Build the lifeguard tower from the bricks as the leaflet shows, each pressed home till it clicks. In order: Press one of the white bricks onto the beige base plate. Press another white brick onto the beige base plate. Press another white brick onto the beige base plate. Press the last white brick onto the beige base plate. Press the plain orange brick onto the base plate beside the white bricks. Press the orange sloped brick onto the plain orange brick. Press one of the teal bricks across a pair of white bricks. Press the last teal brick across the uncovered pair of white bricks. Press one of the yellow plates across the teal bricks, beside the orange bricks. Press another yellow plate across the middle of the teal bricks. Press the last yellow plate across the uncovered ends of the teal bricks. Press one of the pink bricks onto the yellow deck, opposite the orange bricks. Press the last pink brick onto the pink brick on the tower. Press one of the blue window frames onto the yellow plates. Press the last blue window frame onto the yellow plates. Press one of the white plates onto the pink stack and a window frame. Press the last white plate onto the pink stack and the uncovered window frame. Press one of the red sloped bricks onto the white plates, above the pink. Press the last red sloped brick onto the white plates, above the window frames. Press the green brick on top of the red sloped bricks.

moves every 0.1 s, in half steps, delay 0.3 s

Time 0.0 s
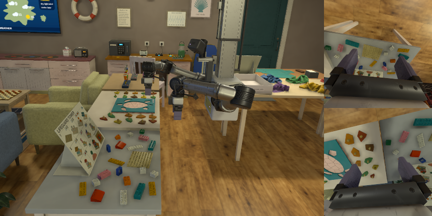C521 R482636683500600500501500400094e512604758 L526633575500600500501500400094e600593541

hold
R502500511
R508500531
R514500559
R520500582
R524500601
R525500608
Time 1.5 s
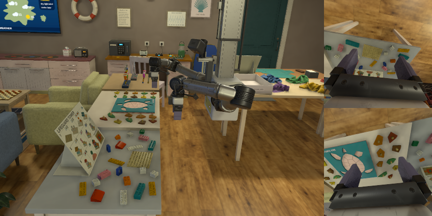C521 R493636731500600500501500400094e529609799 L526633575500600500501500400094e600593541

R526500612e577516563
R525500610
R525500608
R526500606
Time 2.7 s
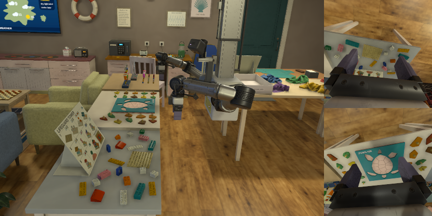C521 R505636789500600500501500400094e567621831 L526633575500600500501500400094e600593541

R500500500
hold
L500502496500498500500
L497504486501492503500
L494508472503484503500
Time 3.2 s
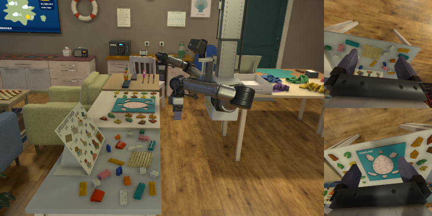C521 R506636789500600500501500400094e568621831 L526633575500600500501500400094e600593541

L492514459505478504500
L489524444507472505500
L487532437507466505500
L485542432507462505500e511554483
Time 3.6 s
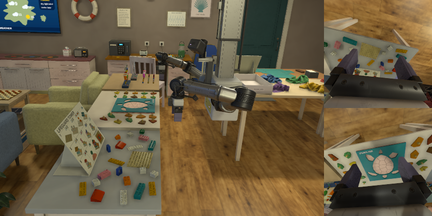C521 R506636789500600500501500400094e568621831 L525634571498600501509501400094e601596540

L482552429507458503500e503566482
L477564431508456501500e496576481
L472572438506458500500e484578485
L467580445505460498500e476576489
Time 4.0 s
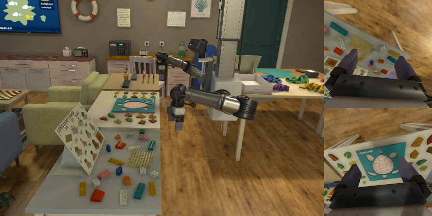C521 R506636789500600500501500400094e568621831 L523641557494600506533507406094e604606537

L463582456504462495500e467574492
L457582467502464494500
L453578476498468493500
Re501500498 L453572484497472492500e448552506
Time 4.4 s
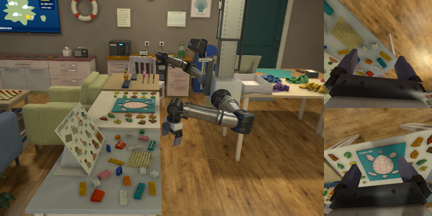C521 R506636789500600500501500400094e568621831 L517656545493599509559512420094e602621533

L453562493494476493500e446540507
L454548498491478495500e450526509
L459542502491482495500e453524510
L465530502493488495500e458514510
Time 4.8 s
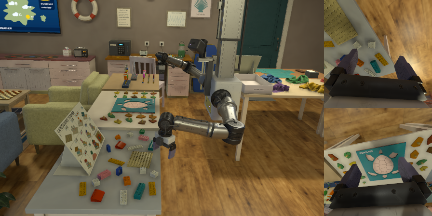C521 R506636789500600500501500400094e568621831 L508672540496600508576508435094e592635533

L473524503493492497500e469508508
L480514501494494498500
hold
L497502501500498500500
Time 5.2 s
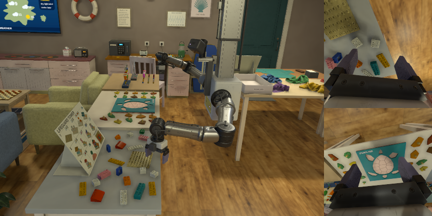C521 R506636789500600500501500400094e568621831 L500680541500600502583501444094e582640535

L500500500
hold
hold
L500518500500500500460
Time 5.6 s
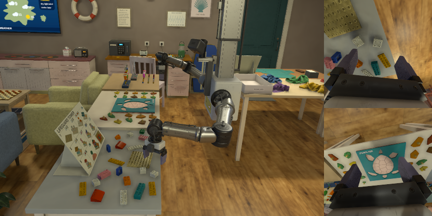C521 R506636789500600500501500400094e568621831 L498681541500600500584500446094e579640536

L500538500500500500460
L500556500500500500460
L500562500
L500552500500500500463
L500538500
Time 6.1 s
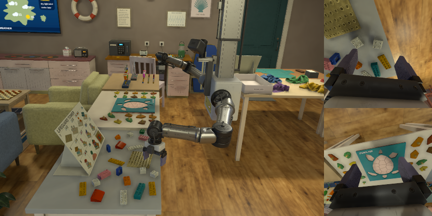C521 R506636789500600500501500400094e568621831 L497685541500600500584500446094e579641536

L500518500
hold
L500500500
L500500500
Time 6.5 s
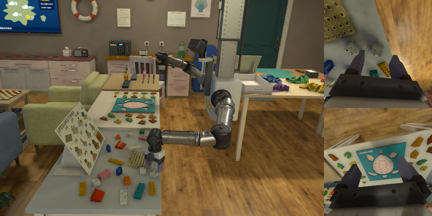C521 R506636789500600500501500400094e568621831 L498695541500600500584500446058e579644537

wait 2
L499510502499502502500
L499522504499504502500
L499530504
L499530502500502500490
L500524500
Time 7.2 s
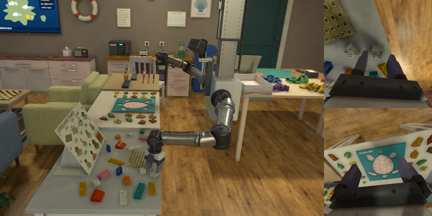C521 R506636789500600500501500400094e568621831 L497697541500600500584500446048e579644537

L501518498
hold
hold
hold
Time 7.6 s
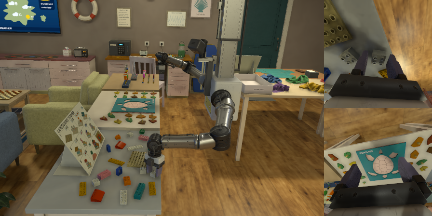C521 R506636789500600500501500400094e568621831 L497702541499600500583501444048e579646537

L500500500500500500462
hold
hold
hold
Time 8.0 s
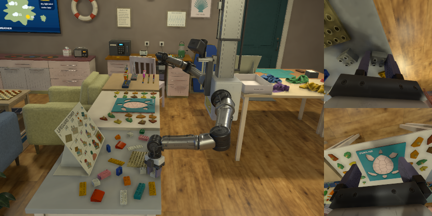C521 R506636789500600500501500400094e568621831 L497704541499600500583501444038e579646537

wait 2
L499486502500496500500
L498470506500490500500
L487458523500482500500
L476456542501472498500
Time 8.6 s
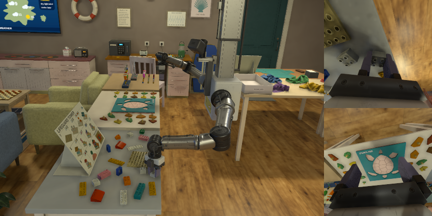C521 R506636789500600500501500400094e568621831 L497704541499600500583501444031e579646537

L466462562500466500500
L462470571500464500500
L462480573500466500500
L463488569500466500500
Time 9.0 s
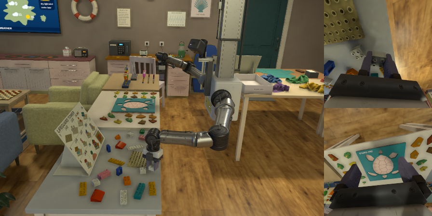C521 R506636789500600500501500400094e568621831 L494695547500600500591500458031e576646538

L467498558500470500500e458510520
L477506545500478500500
L486514525500486500500
L494518511500492500500
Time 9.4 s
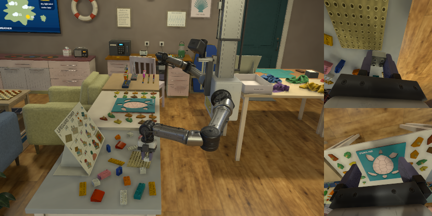C521 R506636789500600500501500400094e568621831 L486692561500600500598500482031e567649542

L499514502
L499510502
hold
hold
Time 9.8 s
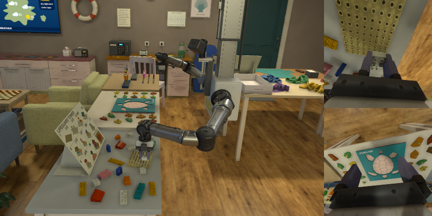C521 R506636789500600500501500400094e568621831 L483694566500600499600500491031e562651544

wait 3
L501510498
L499522497
L499526497500502500500
L498520499
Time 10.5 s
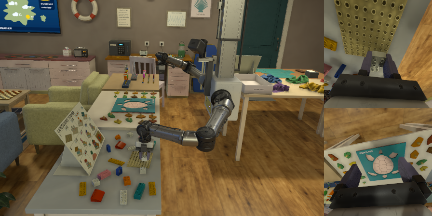C521 R506636789500600500501500400094e568621831 L483695566500600499600500491031e562651544

L498514499
L498508499
L500504500
L500504500
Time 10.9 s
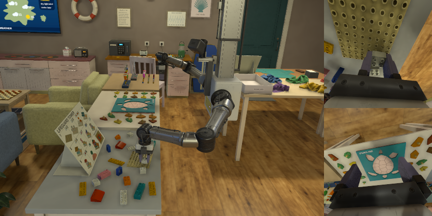C521 R506636789500600500501500400094e568621831 L483699566500600499599500490031e562653544

hold
L500502500
L500504500
L500506500
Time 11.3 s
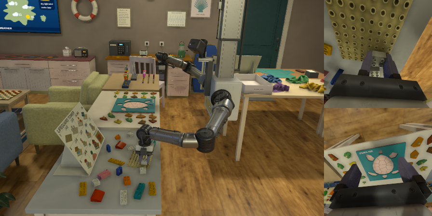C521 R506636789500600500501500400094e568621831 L483701566500600499599500490031e562653545

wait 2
L500502500
L500498500
hold
L499498502
L499500502502502501500
L499502502
L500506500500500500500
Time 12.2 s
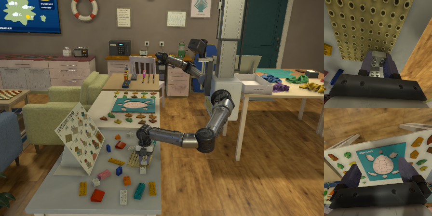C521 R506636789500600500501500400094e568621831 L483701566500600499599500490031e562653545

L500506500
hold
hold
L500502500
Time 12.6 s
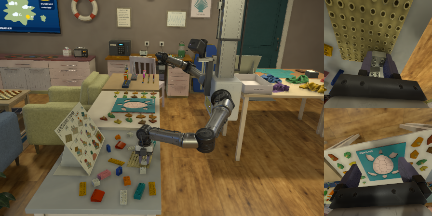C521 R506636789500600500501500400094e568621831 L483701566499600500599501489031e562653545

L500500500
L501498498
hold
L501500498
L500502500
L500506500
L500506500
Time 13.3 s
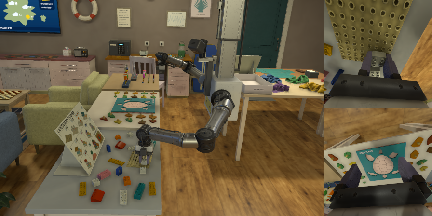C521 R506636789500600500501500400094e568621831 L483701566500600500599500489031e562653545

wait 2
L500502500
L500500500
L499498502
L499498502499500497500
L499500502
L500502500
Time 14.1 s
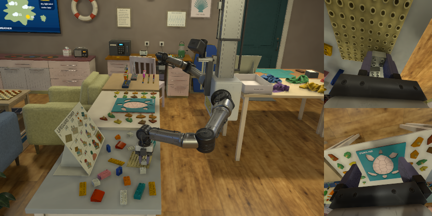C521 R506636789500600500501500400094e568621831 L483701566500600500599500489031e562653545

L500506500
L501506498
hold
L500506500500500500500
hold
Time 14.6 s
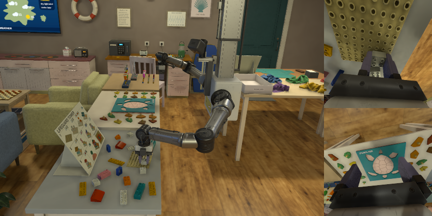C521 R506636789500600500501500400094e568621831 L482701566500600499599500489031e561654545

L502506501
L502508501
L502510501
L502514501
L502518501
L502522501
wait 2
L502510501
L502500501
L502496501
L502494501
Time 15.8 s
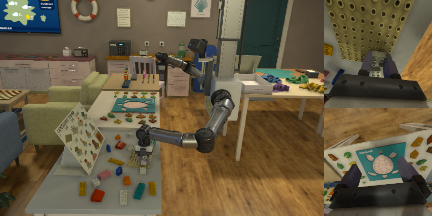C521 R505636789500600500501500400094e568621831 L482701566499600499599500489031e562654545

L500494500
hold
hold
hold
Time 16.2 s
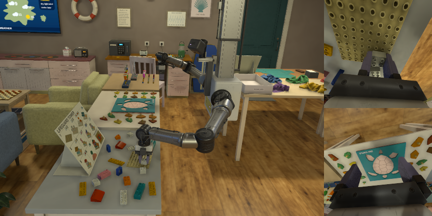C521 R506636789500600500501500400094e568621831 L483700566500600499599500489031e561654545

hold
L501502498
L499504497501500503500
L499506497
L500506500
L500506500
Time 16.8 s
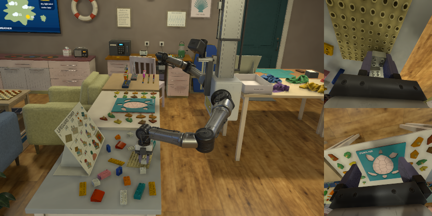C521 R506636789500600500501500400094e568621831 L482700566500600499599500489031e561653545

L499506502
hold
hold
L499502502
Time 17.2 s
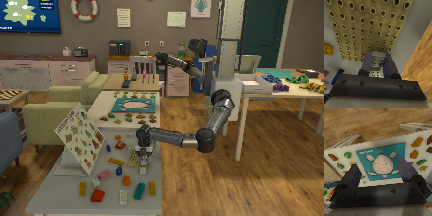C521 R506636789500600500501500400094e568621831 L482701566499600500599501489031e562654545

L499498502
hold
L499498502499500497500
L500500500
L500502500
L500506500
L500506500
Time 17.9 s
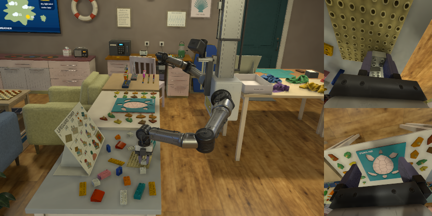C521 R506636789500600500501500400094e568621831 L482701566500600499599500489031e561654545

L500506500
hold
hold
L502502501
L502500501
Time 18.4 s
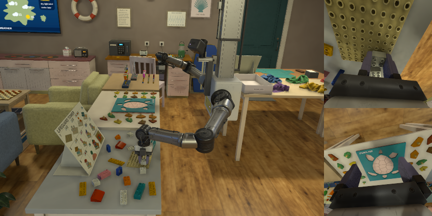C521 R506636789500600500501500400094e568621831 L482701566500600499599500489031e561654545

L502498501502500501500
hold
L501500498
L498502499
L498504499
L500506500
hold
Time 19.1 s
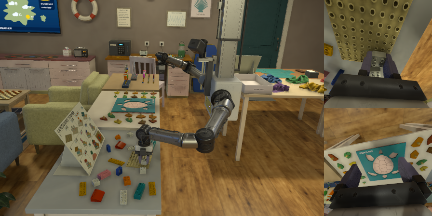C521 R506636789500600500501500400094e568621831 L482701566500600500599500489031e561654545

hold
L500502500
L500500500500502500500
L501498498
hold
L499500497
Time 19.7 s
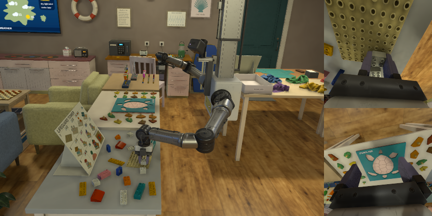C521 R506636789500600500501500400094e568621831 L482701566500600500599500489031e561654545

L498502499
L500504500
L500506500
hold
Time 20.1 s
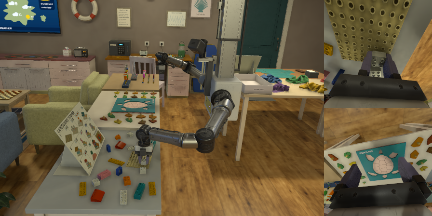C521 R506636789500600500501500400094e568621831 L482701565499600500599500488031e562654545

hold
L500510500
L500514500
L500518500
L500520500
L502522501
hold
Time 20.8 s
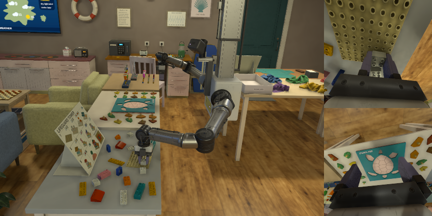C521 R506636789500600500501500400094e568621831 L482701565500600501599500488031e561654545

hold
L502510501
L502500501
L502496501
L500492500
hold
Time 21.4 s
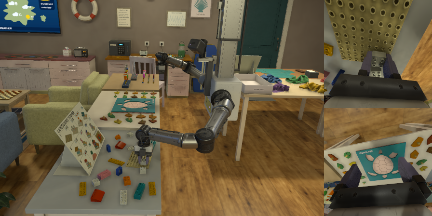C521 R506636789500600500501500400094e568621831 L482701565500600500599500488031e561654545

hold
hold
hold
hold
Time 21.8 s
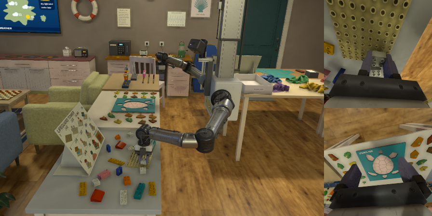C521 R506636789500600500501500400094e568621831 L482700565499600500599501488031e561654545

L502502501
L502506501500498500500
L502506501
L500506500
L500506500
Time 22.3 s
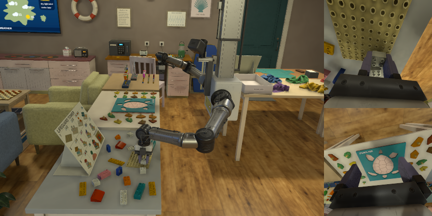C521 R506636789500600500501500400094e568621831 L482700565499600500599501488031e562654545

L500506500
hold
hold
L500502500
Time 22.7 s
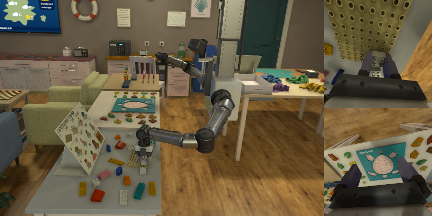C521 R506636789500600500501500400094e568621831 L482701565499600500599501489031e562654545

L500496500
hold
L498496499498500499500
hold
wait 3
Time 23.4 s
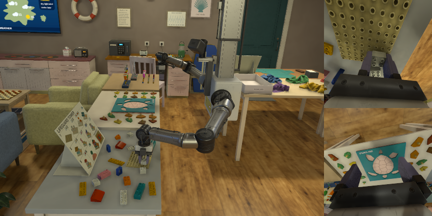C521 R506636789500600500501500400094e568621831 L482700565500600499599500489031e561654545

hold
L499500502502500501500
L499502502
hold
L500502500
hold
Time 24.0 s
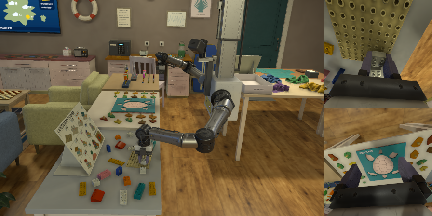C521 R506636789500600500501500400094e568621831 L482700566500600499599500489031e561654545

hold
hold
L498500499
L498502499
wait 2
L500502500
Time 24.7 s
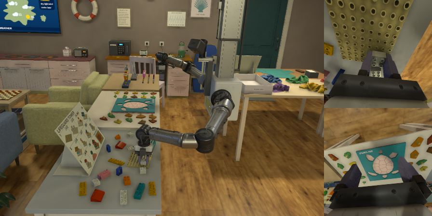C521 R506636789500600500501500400094e568621831 L482701566500600500599500489031e561654545

hold
L500504500
L500506500
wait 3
L501504498
hold
hold
L503504499
hold
L503506499
hold
hold
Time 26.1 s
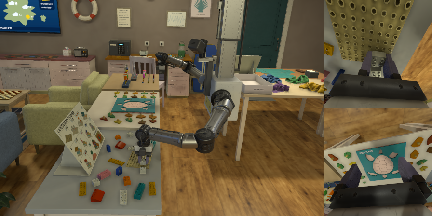C521 R506636789500600500501500400094e568621831 L482701565499600500599501489031e561654545

L500510500
L500512500
L502516501e500500500
L502518501e500500500
L502516501
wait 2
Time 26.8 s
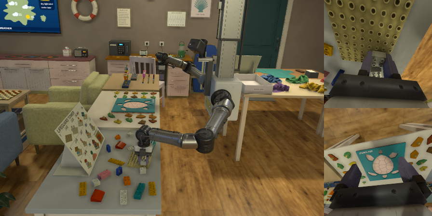C521 R505636789500600500501500400094e568621831 L482702565499600500599501489031e561654545

L502508501500500500510
L502502501500500500512
hold
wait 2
L500496500
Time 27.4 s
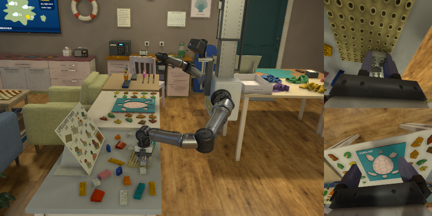C521 R506636789500600500501500400094e568621831 L482702565499600500599501489031e561654545

L500480500
L500464494500498500506
L498460467500488500500
L497468439500476500500
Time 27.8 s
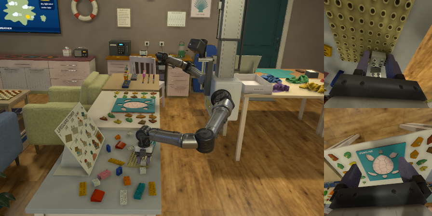C521 R506636789500600500501500400094e568621831 L482702566499600500599501489043e561654545

L498484426500472500500
L500502432501476498500
L501516453501482498500
L499520474500488500500
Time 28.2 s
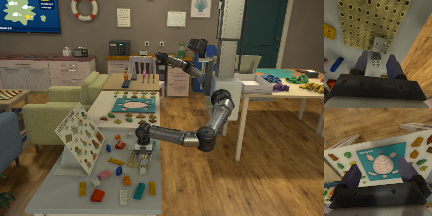C521 R506636789500600500501500400094e568621831 L482695557499600500600501500049e562651544

L499514491
hold
hold
hold
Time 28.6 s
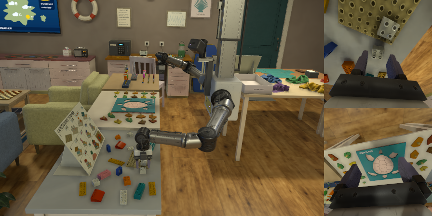C521 R506636789500600500501500400094e568621831 L482697549500600500599500512049e563651543

L500510500500498500500
L499520502
L499526502500498500500
L499524502500498500490
L500518500
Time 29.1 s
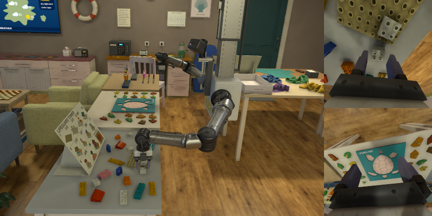C521 R506636789500600500501500400094e568621831 L482699549500600500599500513049e564651543

L500514500
hold
hold
hold
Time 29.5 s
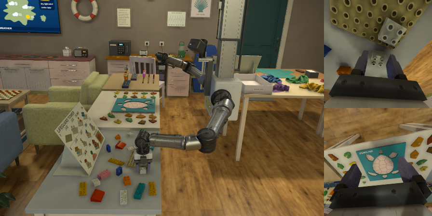C521 R506636789500600500501500400094e568621831 L482703549500600500599500514049e563653544

L500500500500500500462
hold
hold
hold
